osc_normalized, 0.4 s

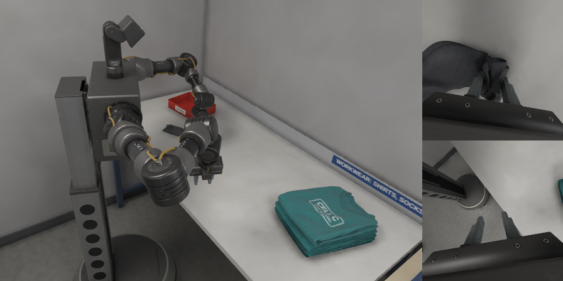R 329 -341 271, 1 34 -94, 100 -5 0, 39. L 440 280 15, -1 11 -99, 6 -99 -11, 36. Base. Camera 99 -1268 1046, 22 82 -53, 97 -23 6

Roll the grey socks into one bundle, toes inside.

[0.000, 0.000, 0.000, 0.000, 0.000, 0.000, 0.29, -0.002, 0.043, 0.001, 0.064, 0.006, 0.000, 0.55, 0.000, 0.000, 0.000]
